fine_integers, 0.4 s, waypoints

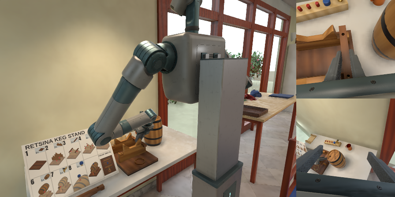R 411 -434 589, 60 54 -59, 36 -84 -40, 128. L 451 54 93, 55 0 -84, 0 -100 0, 21. Base. Camera -463 671 636, 77 -60 -21, -62 -78 -3
41077,-43426,58867,-23946,-2567,-9868,12800,45054,5446,9296,30107,-49,8941,2109,0,0,0

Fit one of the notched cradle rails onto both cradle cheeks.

41027,-43397,58889,-23954,-2582,-9888,12800,45047,5353,9318,30120,-53,8931,3609,9,-13,-2
